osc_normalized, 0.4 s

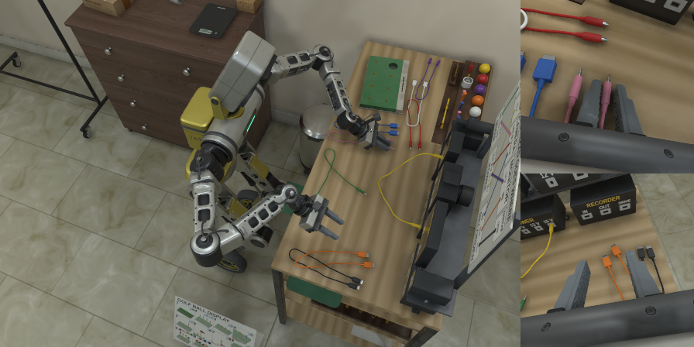R 500 -240 1004, 82 -2 -57, -2 -100 0, 45. L 572 255 835, 82 9 -57, 11 -99 0, 17. Base. Camera 582 -847 2292, -26 47 -84, 93 37 -7

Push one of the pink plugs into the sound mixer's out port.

[0.000, 0.000, 0.000, 0.000, 0.000, 0.000, 0.18, -0.018, 0.000, 0.069, 0.000, 0.000, 0.000, 1.00, 0.000, 0.000, 0.000]
